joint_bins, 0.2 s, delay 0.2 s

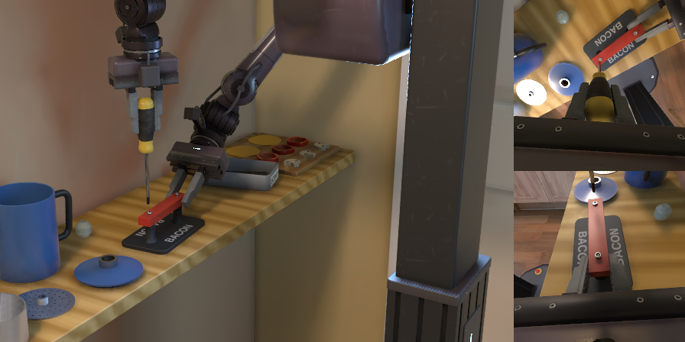R joints 61 37 -118 73 -8 37 -140, 432 -59 902, -9 83 -56, 99 11 0, 25. L joints 103 20 -117 107 -65 5 -40, 417 53 1081, 0 0 -100, -58 -81 0, 28. Torso joints 927. Base. Camera -477 1168 1500, 48 -81 -33, -86 -52 1

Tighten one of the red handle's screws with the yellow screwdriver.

128 128 128 128 128 128 128 1 118 131 139 127 118 121 211 0 128 128 128 128
